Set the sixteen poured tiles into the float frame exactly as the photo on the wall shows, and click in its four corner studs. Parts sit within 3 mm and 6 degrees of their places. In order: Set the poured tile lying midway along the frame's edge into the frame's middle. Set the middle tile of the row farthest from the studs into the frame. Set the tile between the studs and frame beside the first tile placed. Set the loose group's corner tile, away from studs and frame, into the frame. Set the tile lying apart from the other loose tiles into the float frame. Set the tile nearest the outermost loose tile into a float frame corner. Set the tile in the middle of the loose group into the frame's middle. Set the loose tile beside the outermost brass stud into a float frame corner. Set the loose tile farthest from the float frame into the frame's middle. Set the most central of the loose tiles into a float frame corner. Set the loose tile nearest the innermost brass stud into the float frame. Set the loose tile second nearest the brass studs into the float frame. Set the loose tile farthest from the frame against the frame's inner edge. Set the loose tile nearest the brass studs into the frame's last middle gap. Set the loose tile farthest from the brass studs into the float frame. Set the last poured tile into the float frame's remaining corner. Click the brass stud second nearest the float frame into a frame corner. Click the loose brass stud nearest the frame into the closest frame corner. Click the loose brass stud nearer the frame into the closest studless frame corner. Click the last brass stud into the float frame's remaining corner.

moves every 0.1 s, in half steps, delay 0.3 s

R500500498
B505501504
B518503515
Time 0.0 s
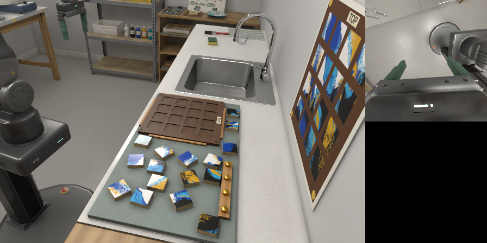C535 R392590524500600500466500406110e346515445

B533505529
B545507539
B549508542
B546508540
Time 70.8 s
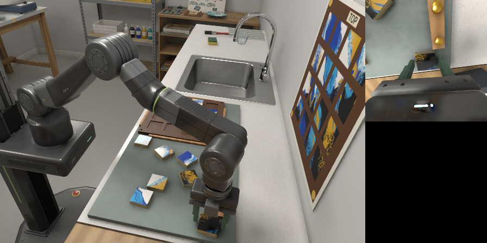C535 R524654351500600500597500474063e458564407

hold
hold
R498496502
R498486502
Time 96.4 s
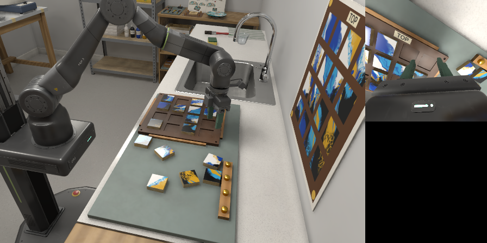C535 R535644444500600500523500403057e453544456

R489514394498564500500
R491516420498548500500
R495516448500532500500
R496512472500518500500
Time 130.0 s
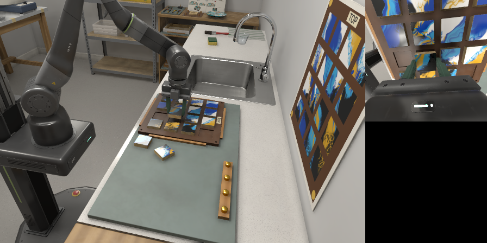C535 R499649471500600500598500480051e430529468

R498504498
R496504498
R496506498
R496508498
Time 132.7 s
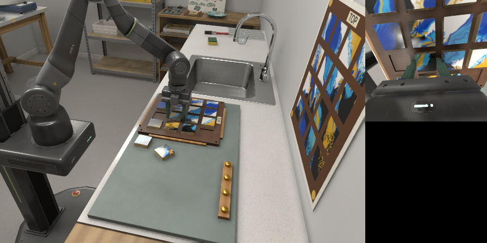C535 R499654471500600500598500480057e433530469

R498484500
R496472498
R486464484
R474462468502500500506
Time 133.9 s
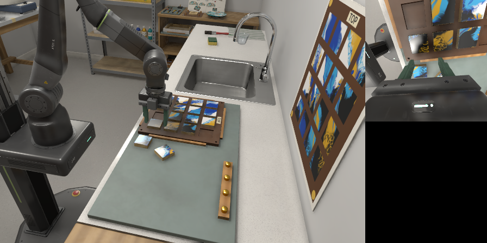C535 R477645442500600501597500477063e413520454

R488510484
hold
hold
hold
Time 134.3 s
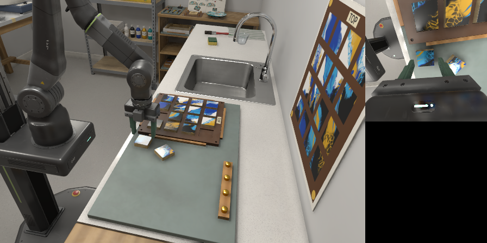C535 R471648433500600500597500476063e412520451

hold
hold
R500500502
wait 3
R498518500
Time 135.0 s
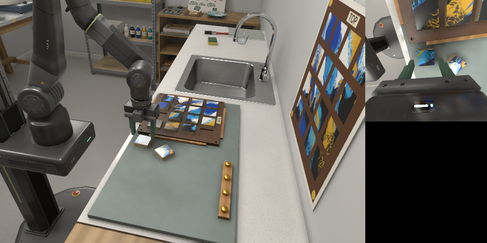C535 R471648434500600500597500476063e413520451

R498536502
R498534502
R498524500500500500477
R498512500
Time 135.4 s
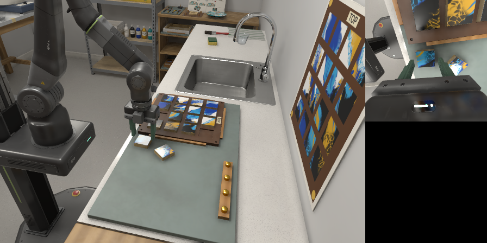C535 R471652434500600500597500476063e416521451

hold
hold
hold
hold
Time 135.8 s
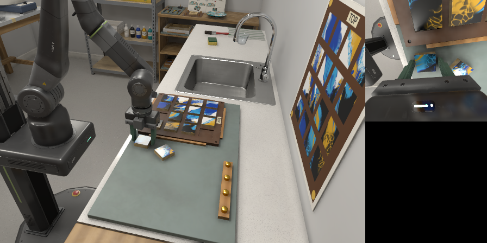C535 R471656434500600500597500476061e419522451

R498496500
R498488500
R498476500500502500500
R500464504500512500500
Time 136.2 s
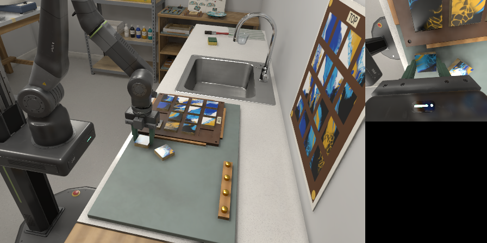C535 R471655434500600500597500476051e419522451

R502456512500524500500
R506460522500544500500
R508468530500564500500
R510480534500574500500
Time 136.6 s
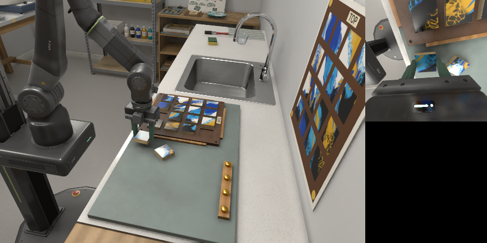C535 R471648435500600500594500467051e413520452

R510490536500576500500
R510496536500578500500
R510498534500578500500
R510498534500578500500
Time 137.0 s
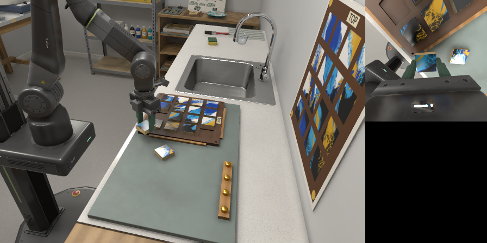C535 R473643443500600500558500419051e409519454

R510500536502578500500
R508500536502578500500
R510500534500578500500
R510498534500580500500
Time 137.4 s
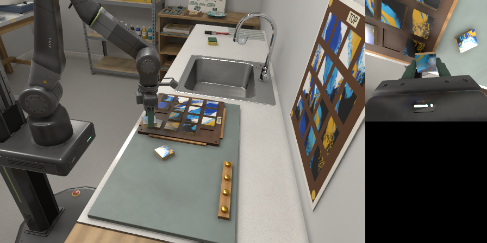C535 R476643450500600500510500400051e411519457

R510498536500580500500
R508500536500578500500
R510500534500578498500
R510498534500578498500
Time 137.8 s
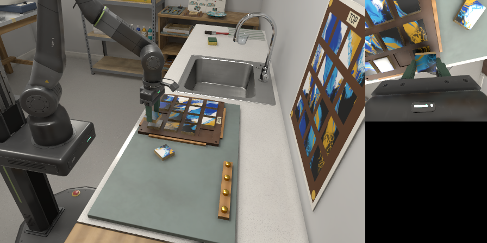C535 R478643458500600500451500413051e412520460

R510500534500578500500
R508502536500578500500
R508506534500576500500
R508510530502570500500
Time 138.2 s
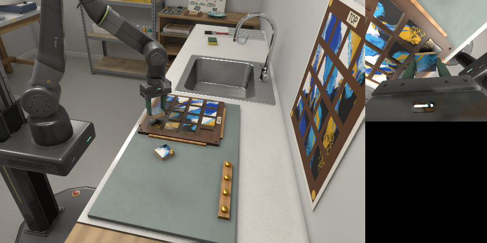C535 R480643466500600500410500456051e414521463

R508514526502560498500
R504516518500542498500
R502514510500526500500
R500508504500512500500
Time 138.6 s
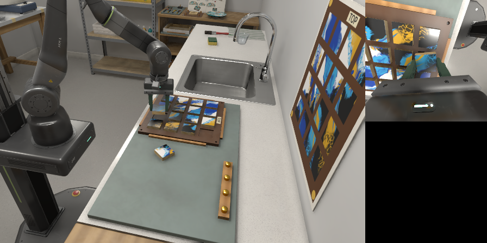C535 R482646473500600500400500507051e417522466

R498502500500504500500
R498498500
hold
hold
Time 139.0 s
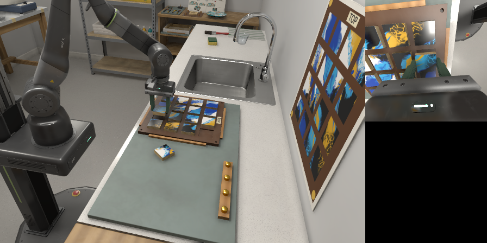C535 R483648475500600500402500519051e418523468

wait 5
R496498498
hold
hold
hold
hold
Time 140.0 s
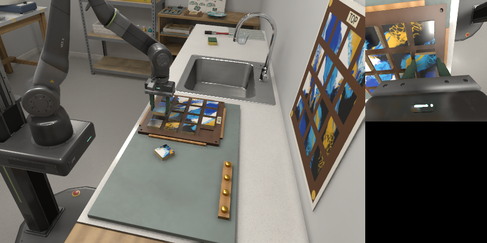C535 R483648475500600500402500519051e418523467

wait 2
R498514498
R498526496
R498522498
R498510498
R498506498
R498504498
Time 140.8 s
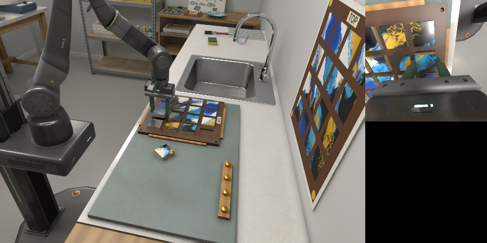C535 R482652474500600500402500519051e421524468

R498504500
R498504500
hold
hold
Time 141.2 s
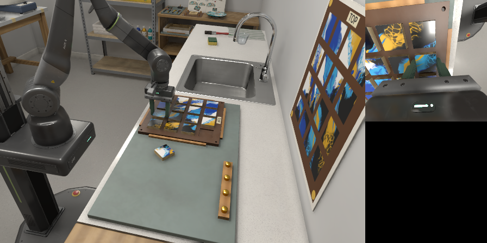C535 R482653474500600500402500519051e422525469

R498500500500500500510
R498500500500500500506
hold
hold
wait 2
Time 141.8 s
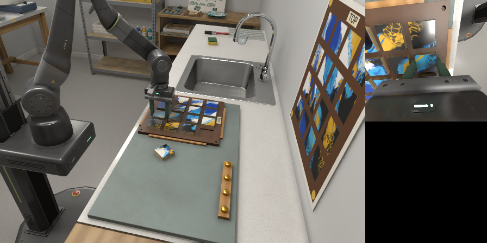C535 R482654474500600500402500519055e422525469

R500496498
R500484498
R498472496
R498466484500492500500
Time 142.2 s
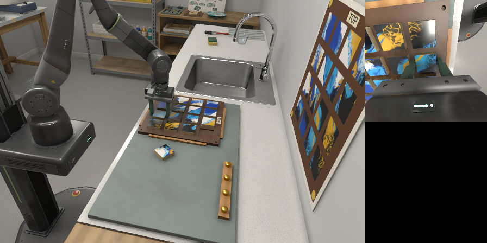C535 R482654474500600500402500519057e422525469

R502464464500484500506
R509470432500470500500
R513478404500456500500
R517486390500450500500
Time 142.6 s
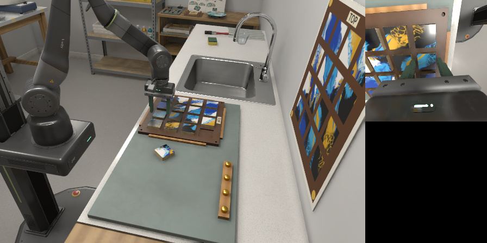C535 R483647471500600500401500513057e418523466

R517494384500448500500
R515502384500446500500
R515506386500446500500
R513512396498452500500
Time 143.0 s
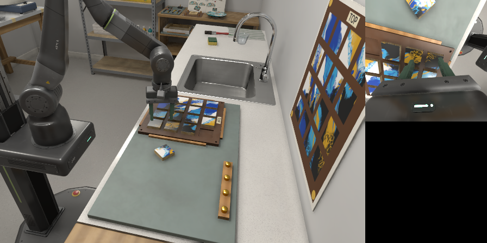C535 R487644448500600500403500477063e419522457

R513516412498460500500
R509518440498470500500
R504514464498482498500
R500508484500492498500
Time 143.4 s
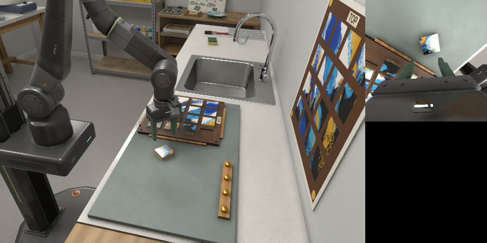C535 R490646425500600501417500444063e426525447

R498502496500498500500
hold
hold
R498498500
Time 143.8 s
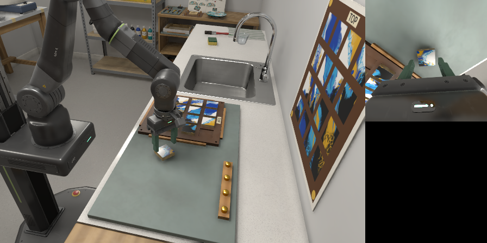C535 R491648420500600500422500437063e428527445

R498500500
R496516500
R496532500
R496532500
R498524500500502500477
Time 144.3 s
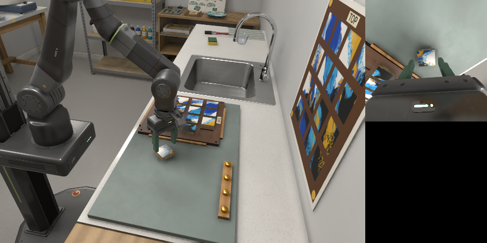C535 R491649420500600500422500437063e429527445

R498512500
hold
hold
R498496500
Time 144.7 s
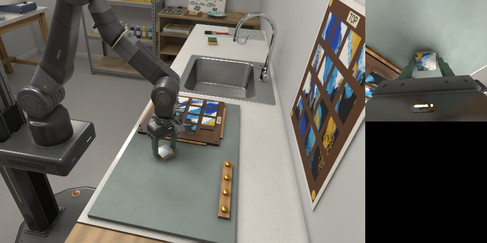C535 R491656420500600500422500438062e433529444

R498486500
R500474502500498500500
R504462506500488500500
R512456512500476500500
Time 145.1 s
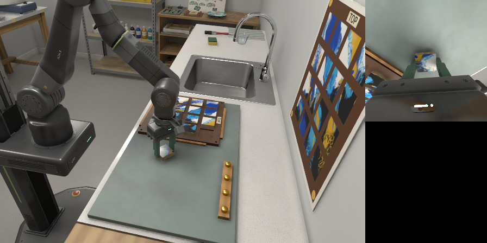C535 R491655420500600500422500438051e432529444

R526460520500454500500
R540470528500434500500
R546480533500422500500
R546488535500420498500
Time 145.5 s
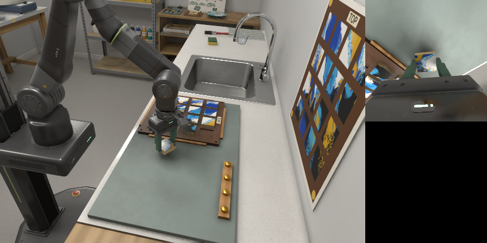C535 R493647421500600500431500427051e428527446

R544496535502420498500
R546498535502420500500
R546498537500418500500
R546498537500418498500
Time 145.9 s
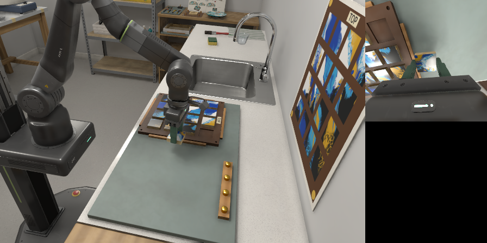C535 R503643429500600500484500401051e433529450

R544500535500420498500
R546500533500420500500
R546502535500418500500
R544504535500420500500
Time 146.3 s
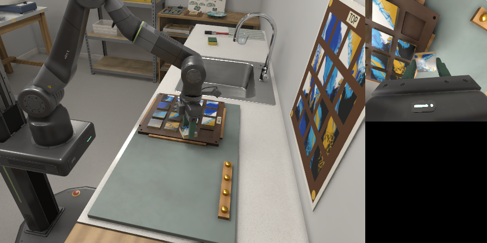C535 R514643437500600500545500411051e439533453

R540510530500428498500
R534516526502438500500
R524516518502456500500
R514512510500474498500
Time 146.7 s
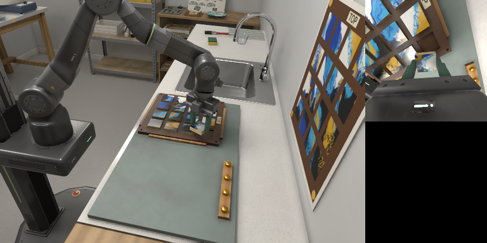C535 R524644444500600500588500452051e446538457

R504506504500488498500
hold
hold
hold
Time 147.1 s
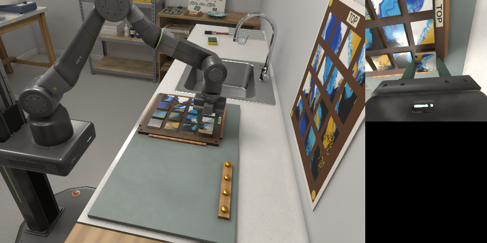C535 R529648448500600500598500480051e450541458

hold
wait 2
R498512500
R498524500
R500522500
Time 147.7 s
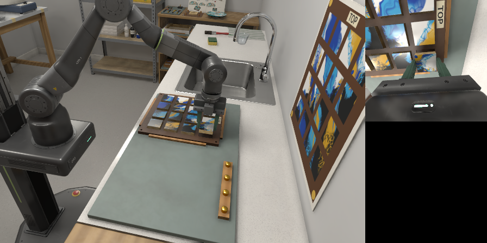C535 R529648448500600500598500480051e450541458

R500512500
R498506500
R496504500
R498504500
